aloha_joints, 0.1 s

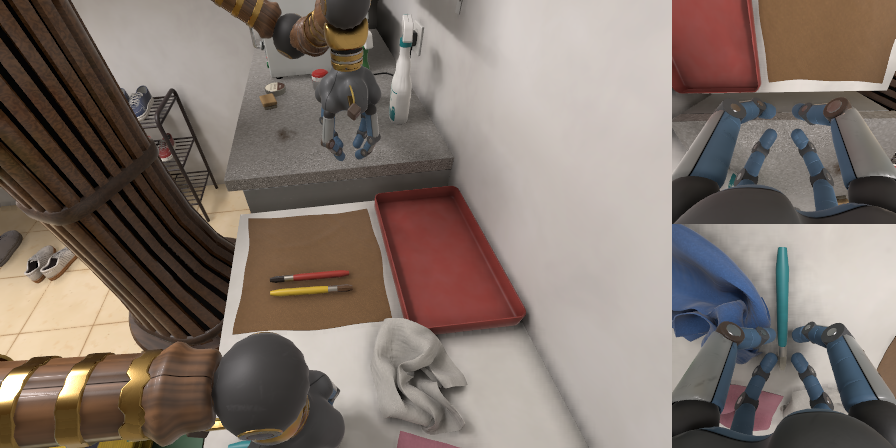R joints 54 64 -95 77 66 -79 -43, 733 -394 849, 0 0 -100, 36 93 0, 40, tips 0 -30 179, 29 0 179, 0 29 179, -29 0 179. L joints 39 49 -71 108 52 -115 122, 637 137 1010, 0 0 -100, -36 -93 0, 39, tips 0 30 179, 29 0 179, 0 -29 178, -30 0 179. Torso joints 450. Base. Camera 834 -444 1419, -26 62 -74, 94 33 -5
[0.673, 0.852, -1.247, 1.878, 0.903, -2.011, 2.132, 0.20, 0.000, 0.030, 0.179, 0.029, 0.000, 0.179, 0.000, -0.029, 0.178, -0.030, 0.000, 0.179, 0.938, 1.116, -1.663, 1.337, 1.144, -1.382, -0.745, 0.20, 0.000, -0.030, 0.179, 0.029, 0.000, 0.179, 0.000, 0.029, 0.179, -0.029, 0.000, 0.179, 0.450, 0.000, 0.000, 0.000]

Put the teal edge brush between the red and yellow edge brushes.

[0.673, 0.852, -1.247, 1.878, 0.903, -2.011, 2.132, 0.20, 0.000, 0.029, 0.178, 0.030, 0.000, 0.178, 0.000, -0.030, 0.179, -0.030, 0.000, 0.178, 0.934, 1.107, -1.665, 1.324, 1.136, -1.372, -0.751, 0.20, 0.000, -0.030, 0.179, 0.030, 0.000, 0.179, 0.000, 0.029, 0.179, -0.029, 0.001, 0.179, 0.450, 0.000, 0.000, 0.000]
